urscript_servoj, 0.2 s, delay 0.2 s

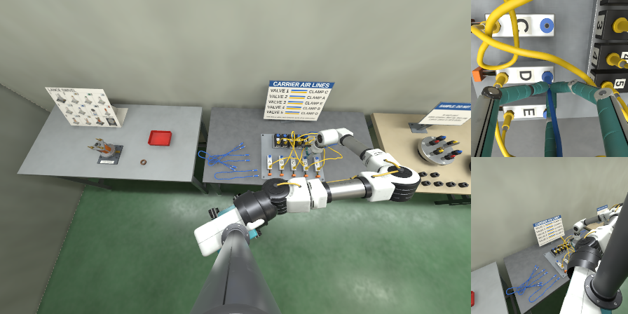R joints 60 120 -97 102 -88 51 -138, 154 -669 109, 1 -11 -99, 49 -87 10, 2, tips 0 -8 201, 6 4 200, -4 5 200. Torso joints 500. Base. Head -28 69. Camera 20 -37 1139, 32 -16 -93, -46 -89 -1
servoj([1.0405, 2.0996, -1.6973, 1.7725, -1.5296, 0.8982, -2.4028])
rq_move(252)
set_thumb([0.000, -0.008, 0.201])
set_index([0.006, 0.004, 0.200])
set_middle([-0.004, 0.005, 0.200])
set_torso([0.500])
set_base([0.000, 0.000, 0.0000])
set_head([-0.4821, 1.2000])

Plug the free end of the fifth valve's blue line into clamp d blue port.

servoj([1.0403, 2.0847, -1.7114, 1.7611, -1.5299, 0.8877, -2.4019])
rq_move(254)
set_thumb([0.000, 0.005, 0.196])
set_index([-0.007, -0.004, 0.195])
set_middle([0.007, -0.004, 0.195])
set_base([0.000, 0.000, 0.0001])
